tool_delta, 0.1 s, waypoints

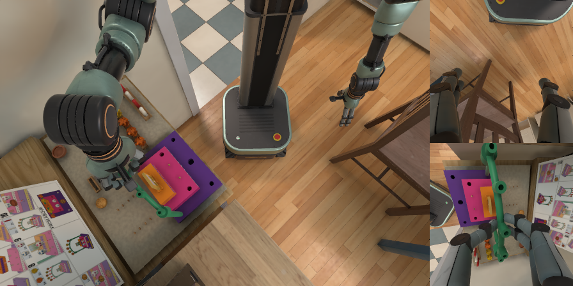R -236 505 89, -17 97 -15, -73 -22 -64, 6, tips 0 -13 145, 12 11 146, -12 11 145. L 503 967 457, 12 99 4, 1 -4 100, 126, tips 0 75 145, 12 -74 147, -12 -74 147. Base. Camera 1592, -6 95 30, 100 7 0

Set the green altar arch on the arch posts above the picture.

R500501505491500501494t500512495i500490496m500489495 L500500500500500500500 B500500500
